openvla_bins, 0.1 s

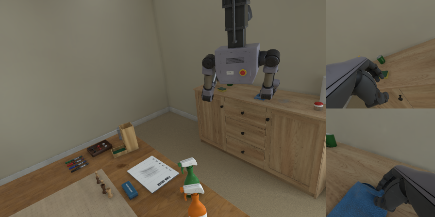R 1052 -140 2116, -23 73 64, 67 -36 65, 15, tips 15 31 124, 22 61 125, 5 61 125, -11 40 66, -27 37 60. L 579 -307 2157, 33 81 48, -43 59 -69, 35, tips 15 -22 124, 23 -72 125, 5 -72 125, -11 -40 66, -27 -38 59. Base. Camera 1737, -16 -91 -39

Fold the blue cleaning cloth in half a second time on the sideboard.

127 128 127 128 128 128 24 128 129 128 128 127 128 128 127 128 128 128 128 128 128 128 128 128 128 128 128 128 94 128 128 128 128 128 128 128 128 128 128 128 128 128 128 128 128 128 128
